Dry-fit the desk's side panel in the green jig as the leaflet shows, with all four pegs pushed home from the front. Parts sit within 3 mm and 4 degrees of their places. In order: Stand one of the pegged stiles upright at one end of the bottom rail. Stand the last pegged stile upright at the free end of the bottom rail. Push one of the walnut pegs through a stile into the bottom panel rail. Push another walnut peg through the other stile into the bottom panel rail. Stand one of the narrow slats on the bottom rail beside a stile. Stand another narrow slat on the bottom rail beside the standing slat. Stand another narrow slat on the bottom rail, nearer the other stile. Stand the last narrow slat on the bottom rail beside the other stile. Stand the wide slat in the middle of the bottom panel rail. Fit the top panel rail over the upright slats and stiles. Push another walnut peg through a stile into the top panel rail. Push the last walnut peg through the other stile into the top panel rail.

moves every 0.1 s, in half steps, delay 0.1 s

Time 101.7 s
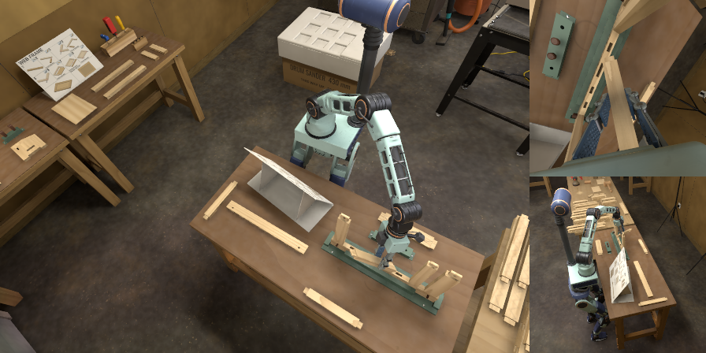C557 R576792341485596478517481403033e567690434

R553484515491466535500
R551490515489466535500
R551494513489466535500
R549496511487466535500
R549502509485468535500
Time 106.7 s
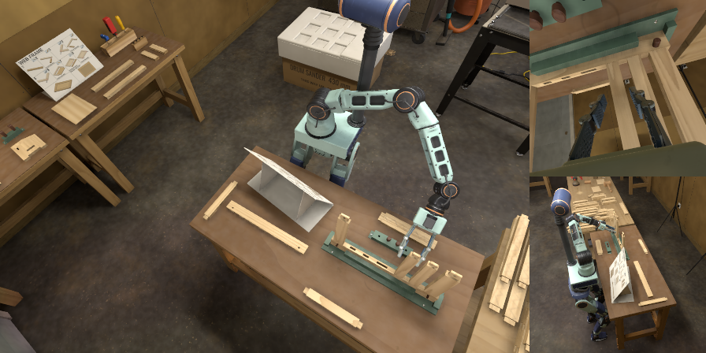C557 R603797346454560434582500443054e605706459

R452500562522526474500
R428506538525532468500
R423506513521532466500
R419506491517534463500
R418506476515534463500
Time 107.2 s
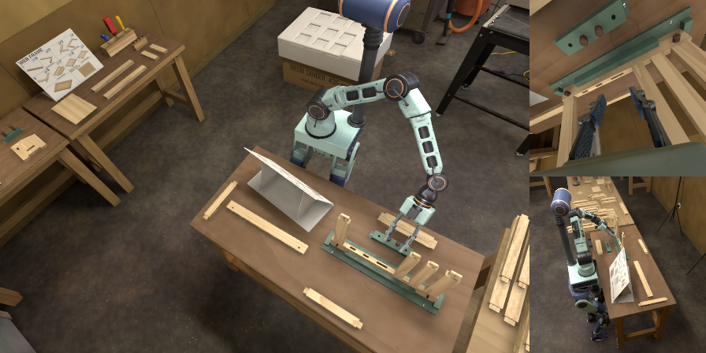C557 R590796358459579455566492426054e592690456

R415508464513536463500
R418508456511534465500
R416508450507534465500
R418508448505534462500
R423508447503532462500
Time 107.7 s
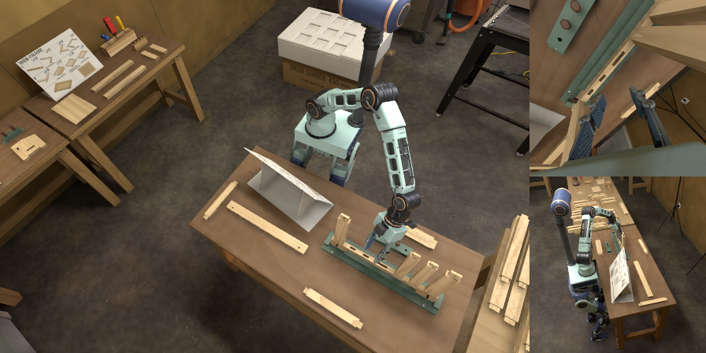C557 R568798349477594475535484407054e569686439

R423510445501532462500
R427512445502532460500
R427514443500532460500
R431516445500530460500
R434518448498530460500
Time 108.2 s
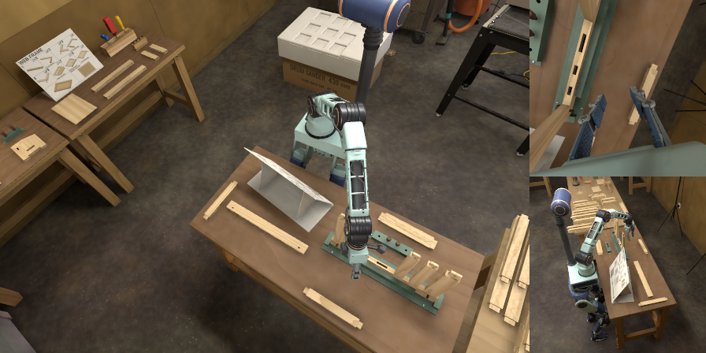C557 R548801333506598481498481402054e543692425

R438520450496528459500
R442524453496528459500
R444528455496528457500
R447532459496526457500
R451538465494526455500
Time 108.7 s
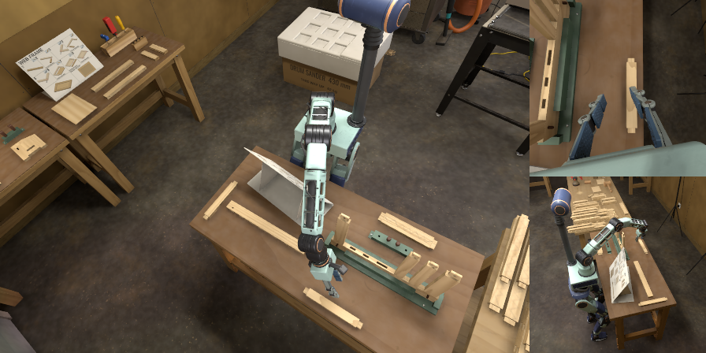C557 R532807320537589474465487407054e518707417

R461548470494526457500
R476564478495520465500
R493576483496512478500
R509570487497506488500
R515554489
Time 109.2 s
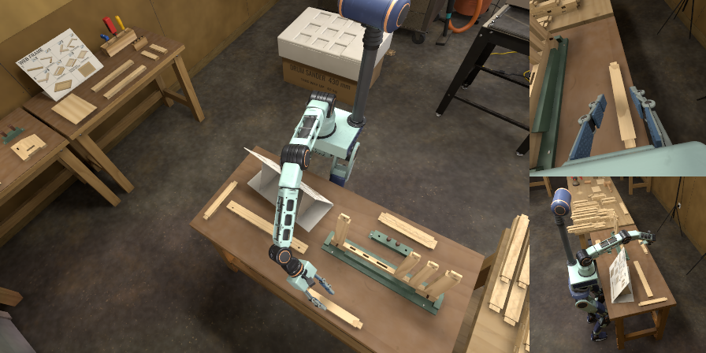C557 R523821312558572462445500416054e500729415

R513526493
R504510498
hold
hold
hold
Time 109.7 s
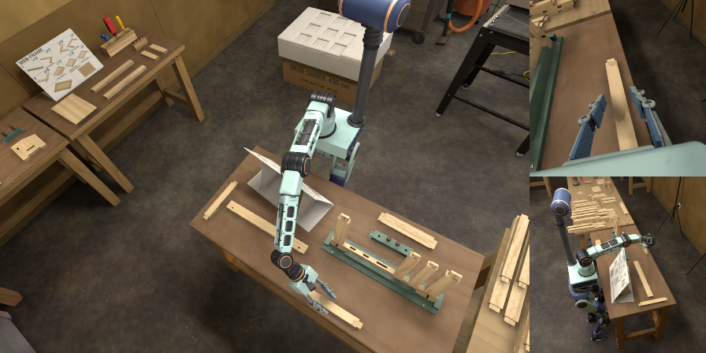C557 R525828311559571461444500417054e501737414

hold
R506500499
R512502497
R514508495
R513516493
R513524493
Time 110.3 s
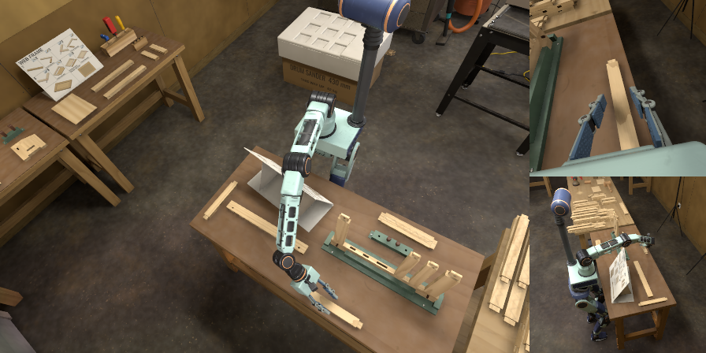C557 R527829310559571461444500417054e502737413

R513528493
R509524493
R505516494
hold
R502502500
